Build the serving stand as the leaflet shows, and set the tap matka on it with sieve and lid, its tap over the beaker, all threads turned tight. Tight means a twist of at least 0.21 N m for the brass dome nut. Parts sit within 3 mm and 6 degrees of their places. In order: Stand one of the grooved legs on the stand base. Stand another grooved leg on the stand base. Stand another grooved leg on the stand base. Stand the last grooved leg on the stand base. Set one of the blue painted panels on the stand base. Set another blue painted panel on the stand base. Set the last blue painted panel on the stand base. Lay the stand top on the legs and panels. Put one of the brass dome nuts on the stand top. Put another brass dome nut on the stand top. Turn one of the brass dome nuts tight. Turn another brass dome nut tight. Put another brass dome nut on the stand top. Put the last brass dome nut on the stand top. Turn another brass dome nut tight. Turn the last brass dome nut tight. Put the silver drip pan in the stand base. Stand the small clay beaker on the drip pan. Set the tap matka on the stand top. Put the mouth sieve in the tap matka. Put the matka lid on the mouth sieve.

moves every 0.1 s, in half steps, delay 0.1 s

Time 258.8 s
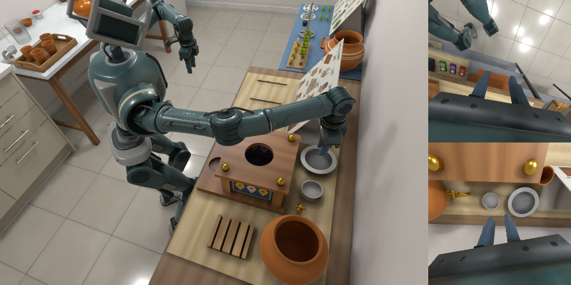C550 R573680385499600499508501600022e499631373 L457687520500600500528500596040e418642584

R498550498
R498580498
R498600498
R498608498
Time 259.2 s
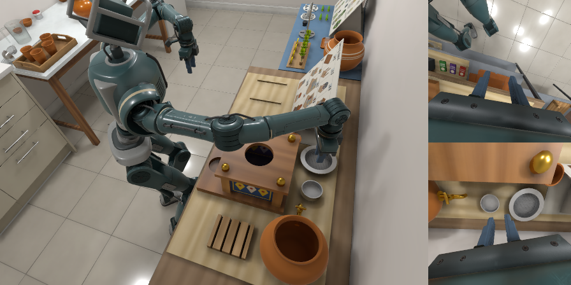C550 R572693385499600499508501600022e499635371 L457687520500600500528500596040e418642584

R498602498
R498580498
R498556498
R500528500500500498500
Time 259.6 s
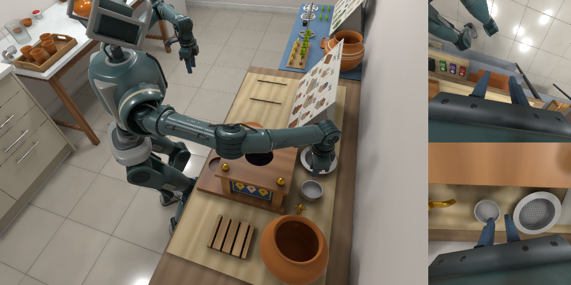C550 R572713384499600499508501600022e500643370 L457687520500600500528500596040e418642584

hold
hold
hold
R500522498
R500542498
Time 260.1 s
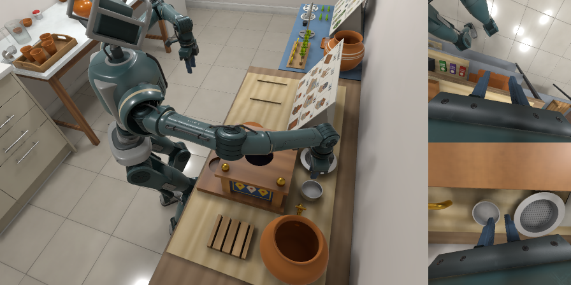C550 R572715384500600499508501600022e500644370 L457687520500600500528500596040e418642584

R500550500
R502546500
R502538500
R500530500
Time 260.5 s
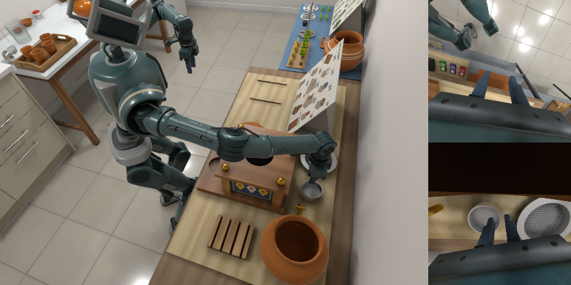C550 R572725384500600499508501600022e501649372 L457687520500600500528500596040e418642584

R500516498
hold
hold
R500500500500500500493
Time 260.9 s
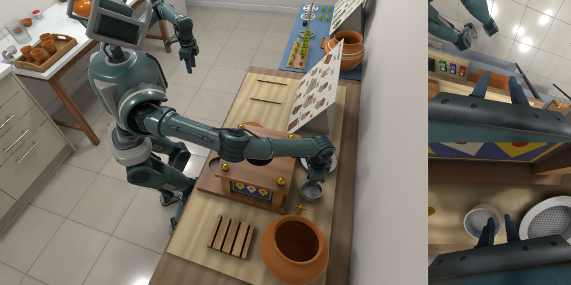C550 R572729384500600499508501600022e501651373 L457687520500600500528500596040e418642584

R500500500
R500500500500500500493
R500500500500500500494
R500500500500500500496
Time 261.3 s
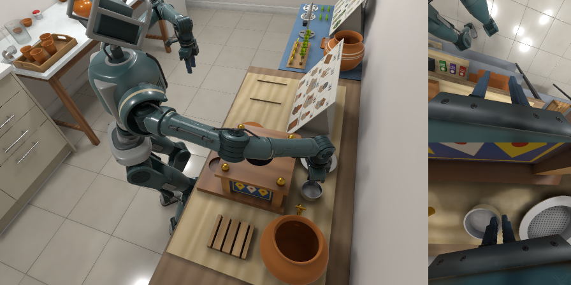C550 R572729384500600499508501600011e501651373 L457687520500600500528500596040e418642584

R500500500500500500497
hold
hold
R500500500500500500497
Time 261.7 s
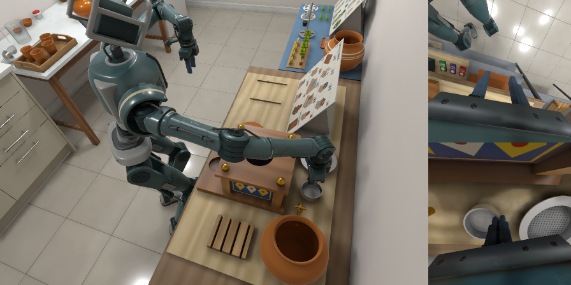C550 R572729384500600499508501600003e501651373 L457687520500600500528500596040e418642584

hold
hold
R500476500500500500504 L509504518500470500538
R500450500 L515508538500440500500
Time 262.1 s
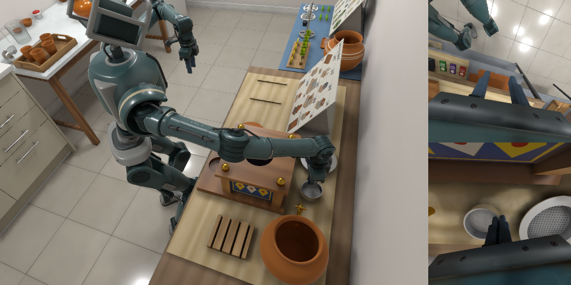C550 R572729384500600499508501600003e501651373 L457687520500600500528500596040e418642584

R497420504500490500500e494456489 L517510546500426500500
R495398507500480502500e488450488 L517508546500420500500
R489384512500474502500e485450485 L518508544500418500500
R482382517500470500500 L518508542502418500500
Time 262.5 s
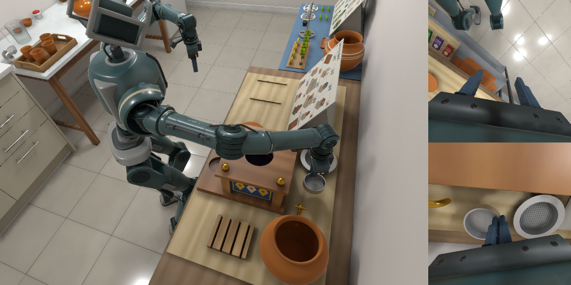C550 R572713384500600499501501600003e499643370 L460689529500600499477501597073e412643586

R474386530500468500500 L517508540502420502500
R465392542500468502500 L517508540500418500500
R454406556500466502500 L517508540500418500500e483498505
R444420568500464500500 L515508538500418500500e485494503
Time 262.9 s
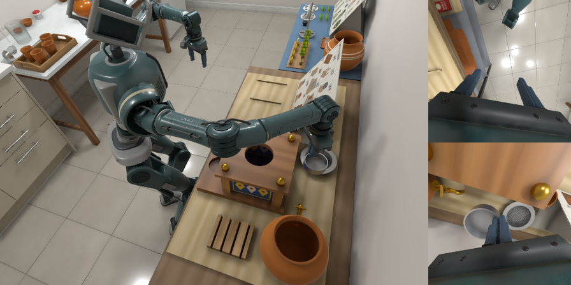C550 R566688390500600499478501598003e495634366 L464690538500600500425500566078e408644588

R434438579500462500500 L513506535502418500500
R428456586500462502500 L515506536502418500500
R425474593502462502500e494480501 L515506536500418500500
R422488595502462502500 L514508533500418500500
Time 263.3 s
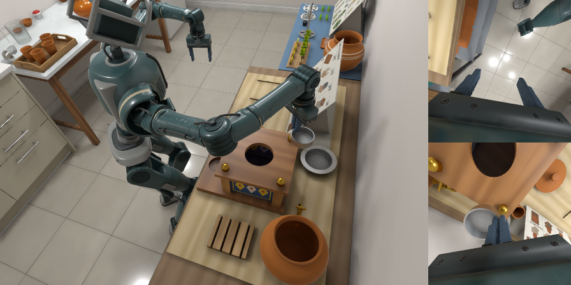C550 R553674407500600499452501588003e492629364 L467692546500600500401500510078e406644588

R420496596500460500500 L514508533500418500500
R420500596500458500500 L515506536502418500500
R422502597502458502500 L515506536502420500500
R422502597502460502500e517478540 L514508533500420500500
